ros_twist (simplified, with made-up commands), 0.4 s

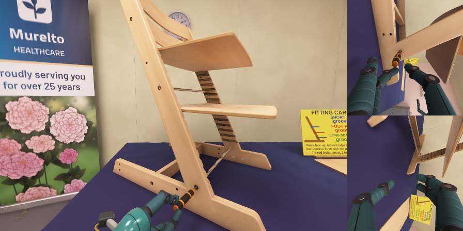R 485 -389 222, 83 25 -49, 47 15 87, 46, tips 0 -32 145, 12 31 147, -12 32 146. L 492 38 124, 86 -49 -9, 4 -11 99, 35, tips 0 7 148, 12 -69 150, -12 -21 150. Base. Head 5 7. Camera 200 8 363, 99 9 -13, 9 -100 0

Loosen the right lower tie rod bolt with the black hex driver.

right_twist: {linear: {x: 0.000, y: 0.000, z: 0.000}, angular: {x: 0.00, y: 0.00, z: 0.00}}
right_gripper: {position: 0.046}
right_thumb: {thumb_x: 0.000, thumb_y: 0.000, thumb_z: 0.000}
right_index: {index_x: 0.000, index_y: 0.000, index_z: 0.000}
right_middle: {middle_x: 0.000, middle_y: 0.000, middle_z: 0.000}
left_twist: {linear: {x: -0.021, y: -0.002, z: -0.035}, angular: {x: 0.92, y: -0.60, z: 0.00}}
left_gripper: {position: 0.052}
left_thumb: {thumb_x: 0.000, thumb_y: -0.001, thumb_z: -0.005}
left_index: {index_x: 0.000, index_y: -0.011, index_z: -0.006}
left_middle: {middle_x: 0.000, middle_y: -0.050, middle_z: -0.004}
cmd_vel: {linear: {x: 0.000, y: 0.000}, angular: {z: 0.000}}
head: {pan: 0.00, tilt: 0.00}
